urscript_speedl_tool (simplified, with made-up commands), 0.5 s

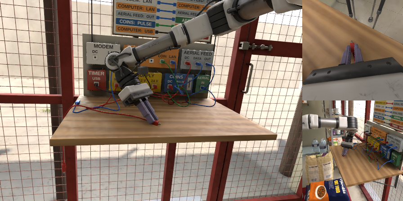R 19 215 576, 59 71 -38, -54 0 -84, 12. Base. Camera 231, 2 26 97, 100 -7 0

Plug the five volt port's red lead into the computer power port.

speedl(in_tool([0.046, -0.010, -0.059, -0.21, -0.09, 0.14]), a=5)
rq_move(255)
set_base([0.000, 0.000, 0.000])
